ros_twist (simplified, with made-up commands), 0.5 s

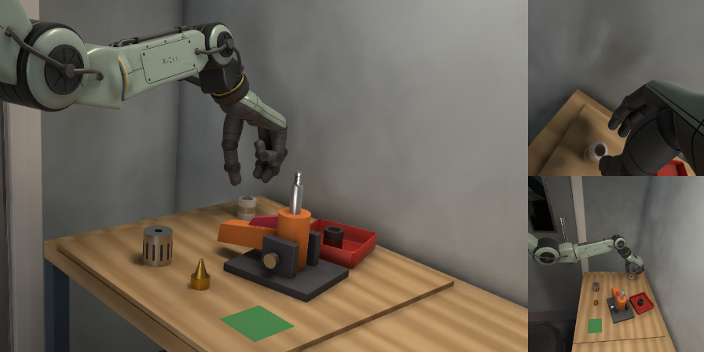R 852 187 94, 0 0 -100, 100 -6 0, 40, tips 19 27 149, 30 86 150, 8 86 150, -13 48 80. Camera 24 -684 450, 68 68 -29, 72 -69 8

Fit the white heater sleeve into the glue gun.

twist: {linear: {x: 0.002, y: 0.001, z: -0.038}, angular: {x: -0.01, y: 0.00, z: 0.01}}
gripper: {position: 0.040}
thumb: {thumb_x: 0.000, thumb_y: 0.000, thumb_z: 0.000}
index: {index_x: 0.000, index_y: 0.000, index_z: 0.000}
middle: {middle_x: 0.000, middle_y: 0.000, middle_z: 0.000}
ring: {ring_x: 0.000, ring_y: 0.000, ring_z: 0.000}
